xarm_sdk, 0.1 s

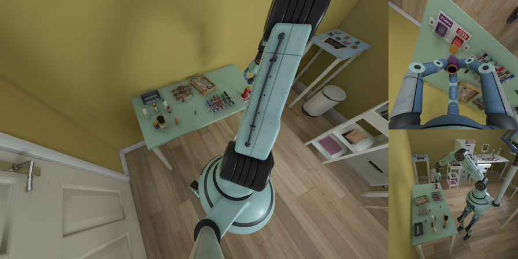R 245 -556 164, 8 -18 -98, 26 95 -16, 22, tips 0 -21 145, 16 9 145, -16 9 146. Base. Camera 17 166 744, 34 -33 -88, -70 -72 0
arm.set_servo_cartesian([245.4, -556.3, 164.1, -171.0, 7.2, 166.0])
arm.set_gripper_position(134)
arm.move_thumb(0.0, -20.8, 145.4)
arm.move_index(16.2, 8.9, 145.2)
arm.move_middle(-15.9, 9.1, 145.6)
base.move(0.0, 0.0, 0.0)

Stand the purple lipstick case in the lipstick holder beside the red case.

arm.set_servo_cartesian([229.8, -603.9, 149.2, -174.9, 3.3, 169.1])
arm.set_gripper_position(44)
arm.move_thumb(0.0, -7.3, 139.4)
arm.move_index(0.9, -0.1, 137.1)
arm.move_middle(1.8, -0.6, 135.7)
